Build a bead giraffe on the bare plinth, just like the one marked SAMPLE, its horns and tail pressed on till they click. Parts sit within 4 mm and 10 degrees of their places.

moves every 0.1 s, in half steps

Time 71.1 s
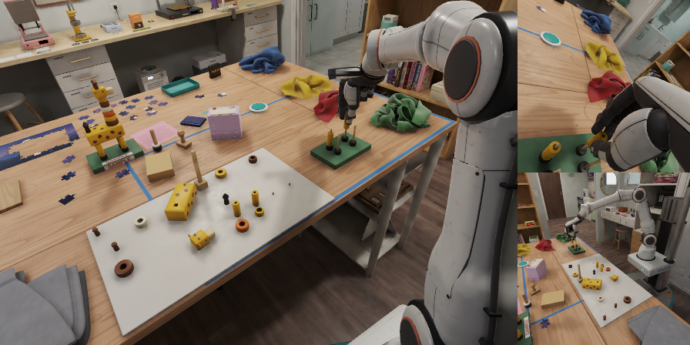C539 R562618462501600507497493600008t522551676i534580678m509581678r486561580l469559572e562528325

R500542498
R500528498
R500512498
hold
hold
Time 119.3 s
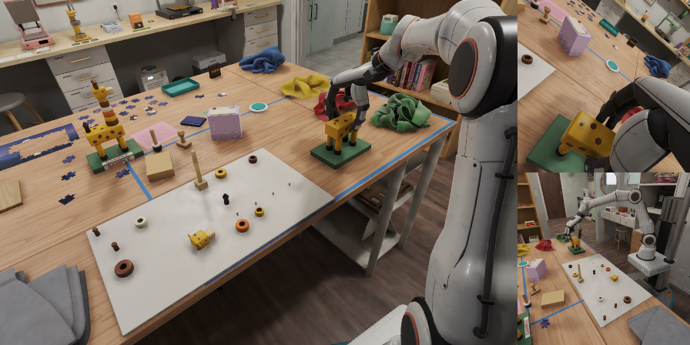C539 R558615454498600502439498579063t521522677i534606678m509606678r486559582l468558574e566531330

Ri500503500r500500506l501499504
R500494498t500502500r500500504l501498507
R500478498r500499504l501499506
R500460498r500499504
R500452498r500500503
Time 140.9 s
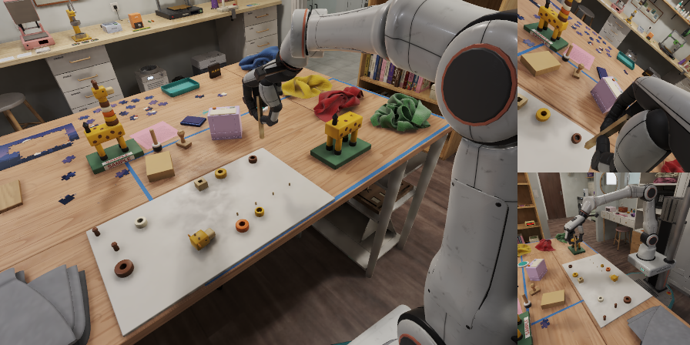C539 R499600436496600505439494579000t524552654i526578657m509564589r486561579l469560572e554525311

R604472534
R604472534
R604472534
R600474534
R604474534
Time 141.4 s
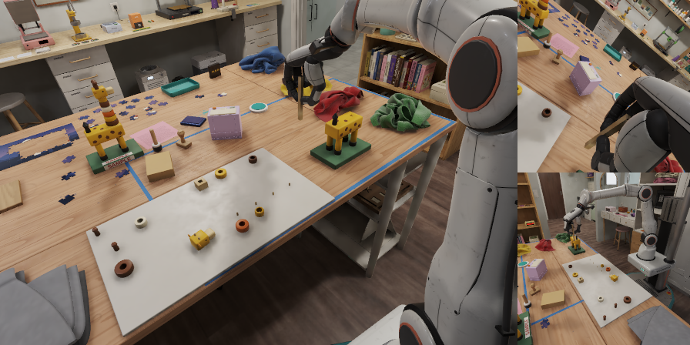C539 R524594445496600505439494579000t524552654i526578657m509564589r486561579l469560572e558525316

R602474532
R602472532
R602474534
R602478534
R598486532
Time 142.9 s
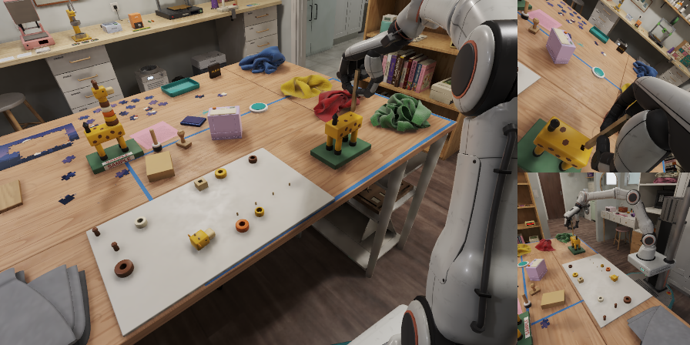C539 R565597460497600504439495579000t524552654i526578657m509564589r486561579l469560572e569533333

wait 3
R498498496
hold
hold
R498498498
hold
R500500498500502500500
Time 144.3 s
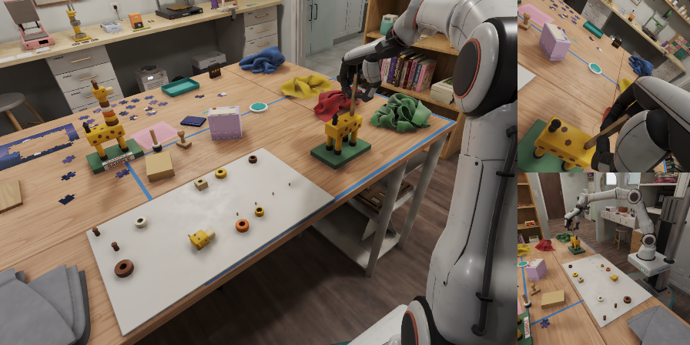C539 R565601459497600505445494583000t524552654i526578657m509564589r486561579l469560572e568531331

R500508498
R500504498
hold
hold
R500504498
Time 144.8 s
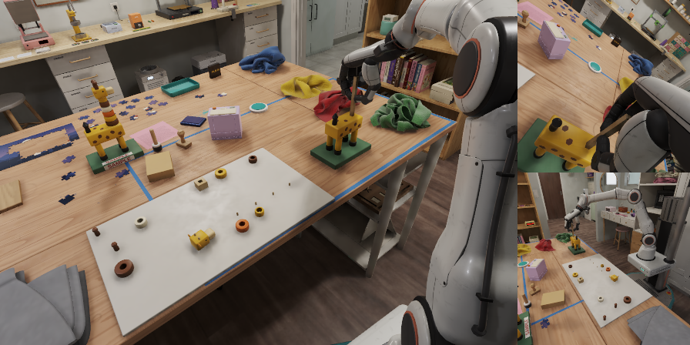C539 R565602459497600505445494584000t524552654i526578657m509564589r486561579l469560572e568531331

R500512498
R500516498
R500514498
R500508498
hold
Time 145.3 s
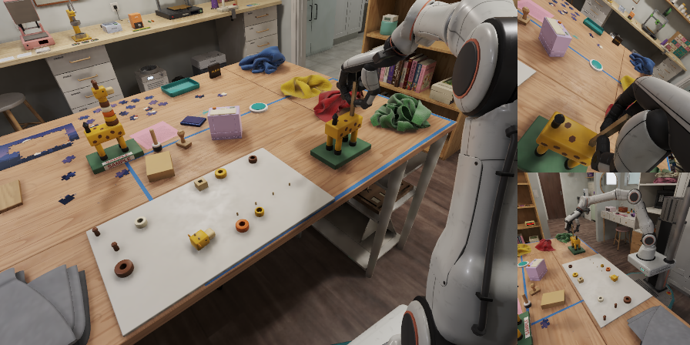C539 R565606460497600505445494584000t524552654i526578657m509564589r486561579l469560572e568532331

hold
Rt501504498i501496498
Rt499500500i500499500
Rt500499500i500501500
Rt500498500i500502500
Ri500502500
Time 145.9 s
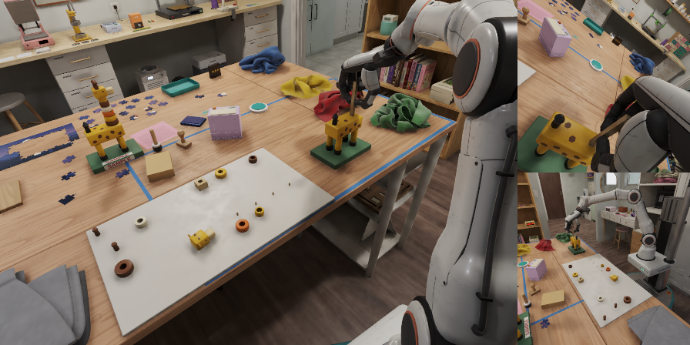C539 R565606459497600505445494584000t524551655i526579657m509564589r486561579l469560572e568532331

Rt500497500i499503500
Rt500493500i499508500m500498506r500498505l501498505
R500498498t500495500i499507499m500497510l500498504
Rm500497511r500496506l501497508
Rm499500509r500498507l500499505
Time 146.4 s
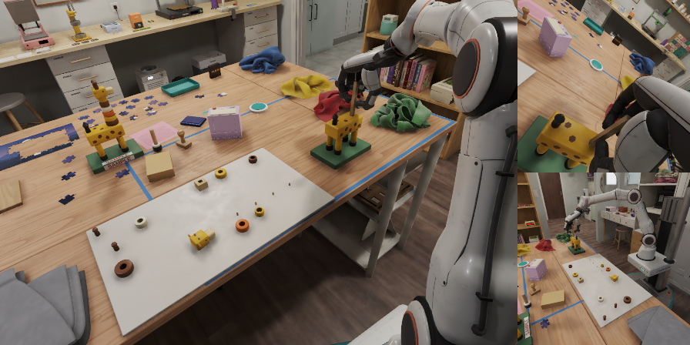C539 R565606459497600505445494584009t524544655i525588656m509561599r486558585l469557577e568532331

Rm500500503r500499506l500501504
Rm500500503r500501505l500500502
R500488498m500501503r500500503l501500502
R500470498r500500503
R500446498l501499502
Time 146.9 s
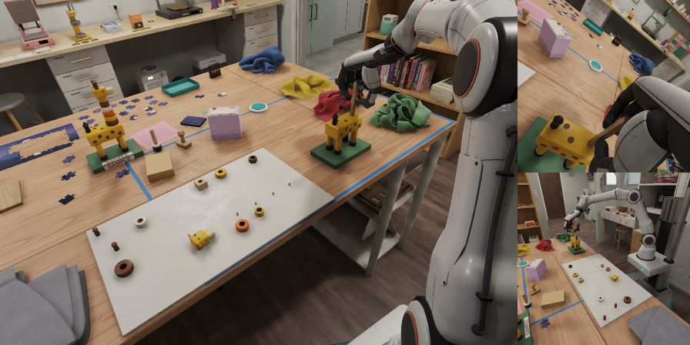C539 R565604460497600505445494584009t524544655i525589656m509561604r486557592l469557582e568531331

R500420498
R491406491
R475404482500496500500l500499501
R450422470500492500500
R425458456498488500500
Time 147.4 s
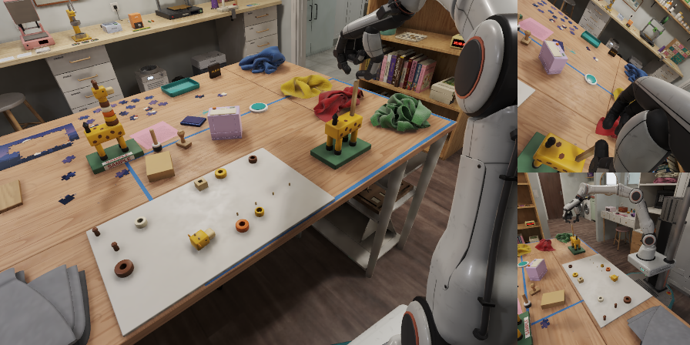C539 R559581456497600505443494582010t524544655i525589656m509562605r486557594l470555584e566530327

R412494447498486500500
R412514445500484500500
R410524445500484502500
R412530447498486502500
R412532445498486500500
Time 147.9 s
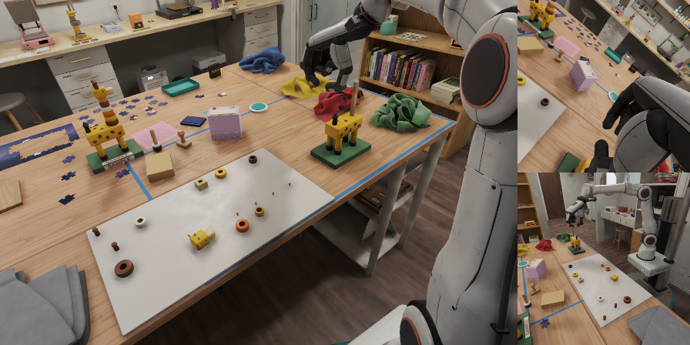C539 R535585441497600504432495574010t524544655i525589656m509562605r486557594l470555585e561525315

R414530447500486502500
R410528445500484502500
R412528447498484502500
R410530445498486502500
R412532445500486502500
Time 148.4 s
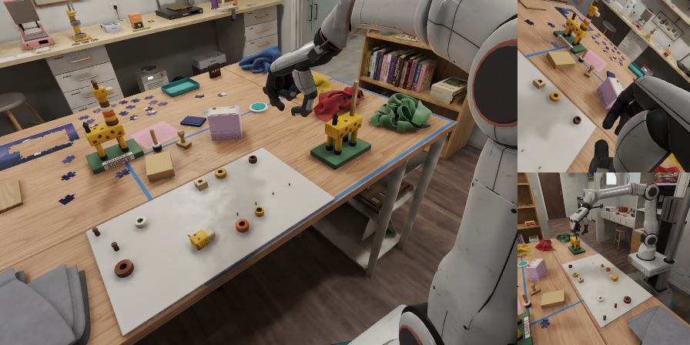C539 R511593427496600503423495564010t524544655i525589656m509562605r486557594l470555585e558523306

R412530445500484502500
R412528447500484502500
R414530449500486502500
R414530447500486502500
R414530447500486502500
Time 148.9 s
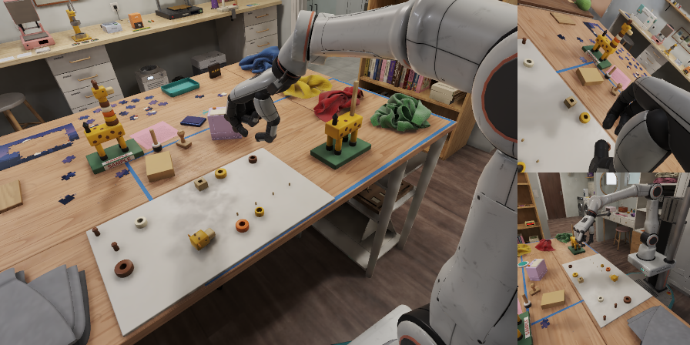C539 R490601413496600503416495553010t524544655i525589656m509562605r486557594l470555585e557523302

R412530447500486502500
R412530447500486502500
R412530447500484502500
R414530447500484502500
R412530447500486504500
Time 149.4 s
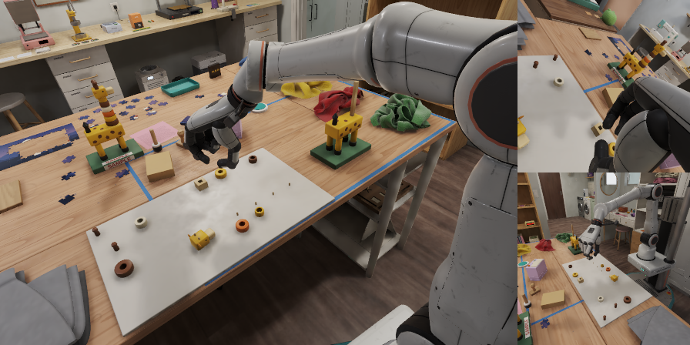C539 R466610399497600502409496541010t524544655i525589656m509562605r486557594l470555585e553523303

R412528447500486504500
R412530447500486502500
R412530447500486502500
R414530447500486504500
R414530449500486504500
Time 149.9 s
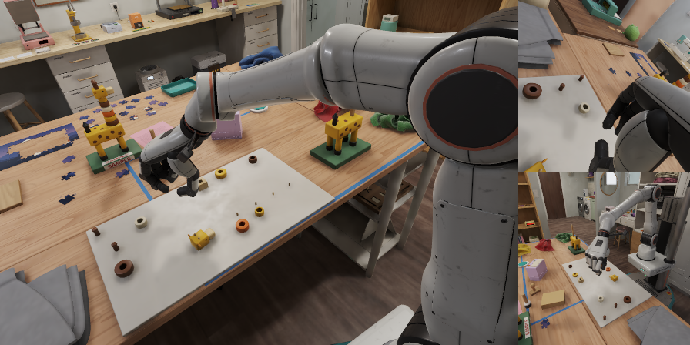C539 R440619382496600502404496527010t524544655i525589656m509562605r486557594l470555585e545525308

R410530449500486504500
R412530447500486502500
R412528447500486502500
R414528449500486504500
R418528451500486504500
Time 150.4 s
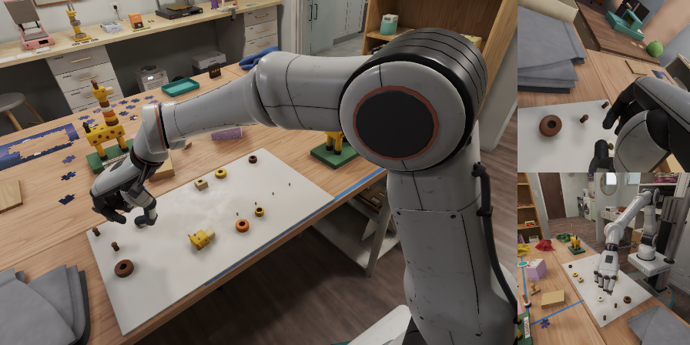C539 R416628368496600501401496514010t524544655i525589656m509562605r486557594l470555585e531529312

R433526461500488504500
R460526477
R481520488500498504500
hold
hold
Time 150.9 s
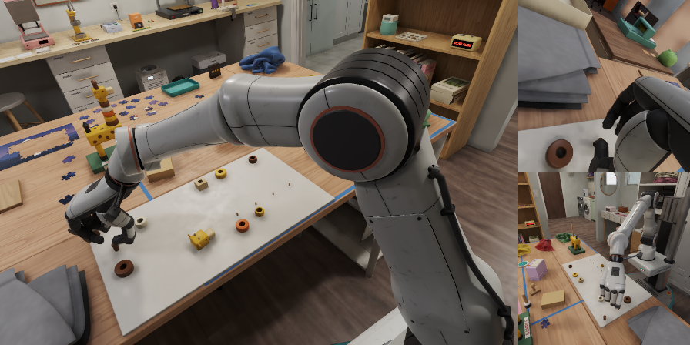C539 R405634361496600501400496508010t524544655i525589656m509562605r486557594l470555585e524533314

hold
hold
R502498500
hold
R504498502
hold
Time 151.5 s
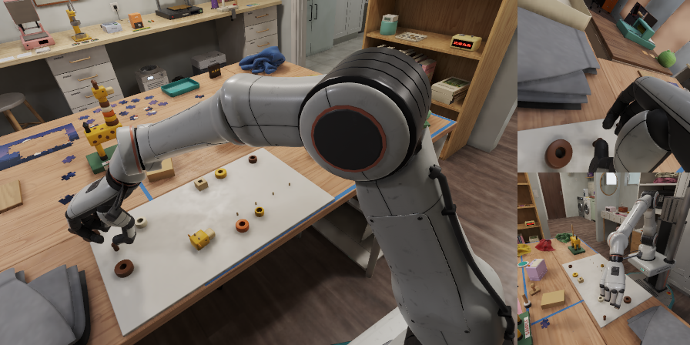C539 R405634361495600501400495508010t524544655i525589656m509562605r486557594l470555585e524533314

hold
hold
R499514508500498500500
R497530514
R497538510
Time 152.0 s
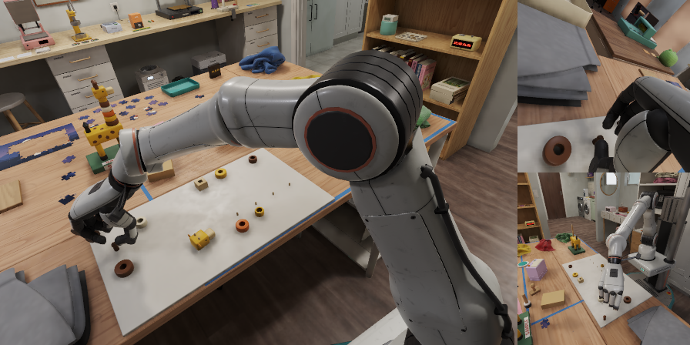C539 R405637363495600500400495507010t524544655i525589656m509562605r486557594l470555585e522534316

R500534504500500502500
R502522500
hold
hold
hold
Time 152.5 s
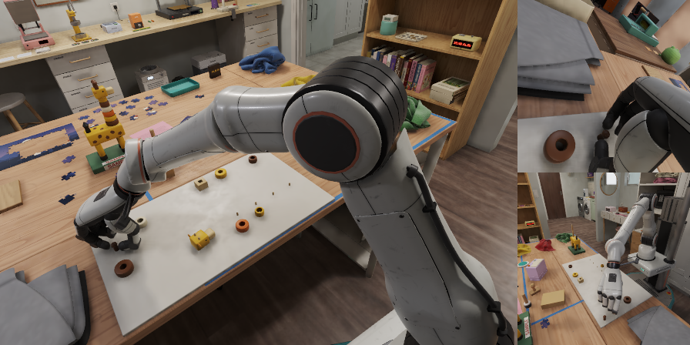C539 R404642364495600500400495507010t524544655i525589656m509562605r486557594l470555585e521536317

Rt500503500i500497500
Rt500505500i500495500
hold
Rt500503500i500495500
Rt500502500i500495500
Rt500502500i500495500
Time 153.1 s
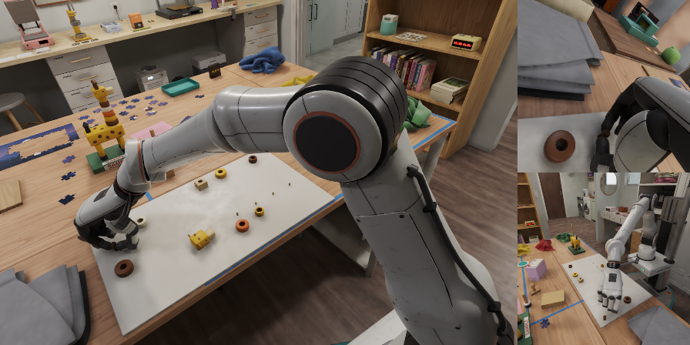C539 R404642364495600500400495507001t524550655i525582657m509562605r486557594l470555585e521536317

Rt501503500i501495500
Rt500499500i500499500
Rt501502499i501498498m500500499r500500499l501501499
Rt501504497i501495496m500500496r500500496l501501497
R504496498t501507497i501494497m500500495l501501496
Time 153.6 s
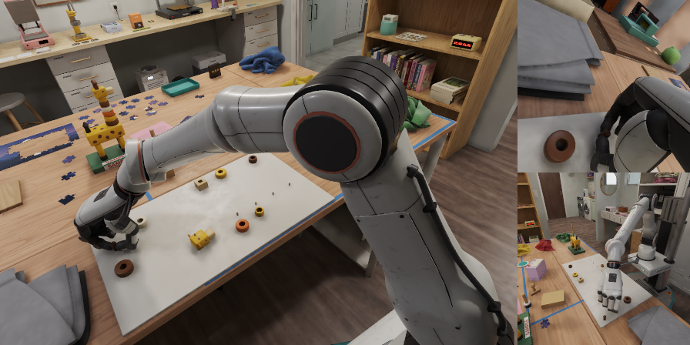C539 R404642364495600500400495507000t525551654i526579656m509562603r486557592l470556583e521536317

R504488498m500500495r500500496l501501496
R508478499m500500496r500500496l501501496
R530474500500496500500i501494498m500500496r500500496
R558478499500492500500t501506498m500500496r500501496l500501497
R582478499498488500500m500500496r500501496l500501497
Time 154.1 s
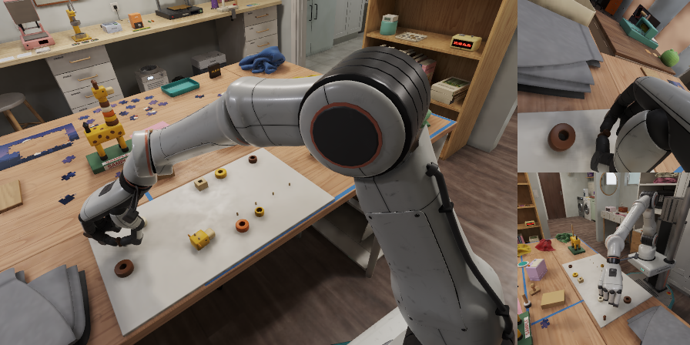C539 R410638364494600500400494504000t525551654i526578656m509562596r486557586l470557577e526532315

R596478498498486500500m500500496r499501496l500501497
R600478498500486498500m500500496r499501496l500501497
R602478498500486498500
R602478498498486498500m500501497r500502498l500501498
R600480498496486496500
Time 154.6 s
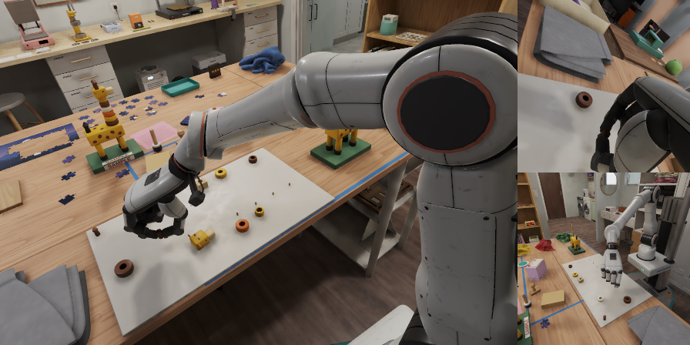C539 R437632363493600500401493491000t525551654i526578657m509563590r486559581l469559573e543525308

R594480498498486496500
R591482497498486496500m500501500r499502499
R564494497498490496500
R538506499498494496500
R518508499
